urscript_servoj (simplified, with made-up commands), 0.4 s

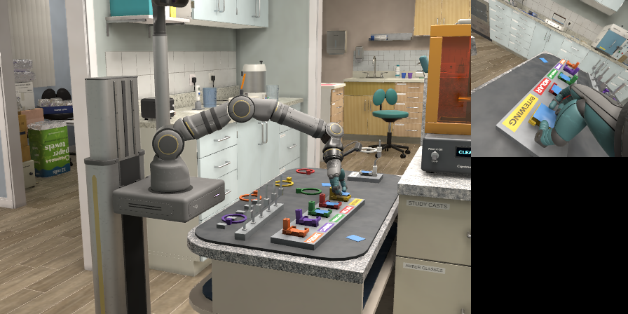R joints -29 59 -7 54 144 -75 -42, 614 123 43, 34 -3 -94, -8 -100 0, 15, tips 14 19 91, 14 57 92, 5 37 60. Torso joints 476. Base. Camera 973 -1457 481, -41 89 -19, 91 42 -1
servoj([-0.5067, 1.0301, -0.1224, 0.9379, 2.5071, -1.3159, -0.7269])
rq_move(206)
set_thumb([0.014, 0.019, 0.091])
set_index([0.014, 0.057, 0.092])
set_middle([0.005, 0.037, 0.060])
set_torso([0.476])
set_base([0.000, 0.000, 0.0000])

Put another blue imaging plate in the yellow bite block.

servoj([-0.5123, 1.0231, -0.1217, 0.9904, 2.4959, -1.2756, -0.7024])
rq_move(210)
set_thumb([0.013, 0.019, 0.091])
set_index([0.014, 0.055, 0.091])
set_middle([0.005, 0.037, 0.061])
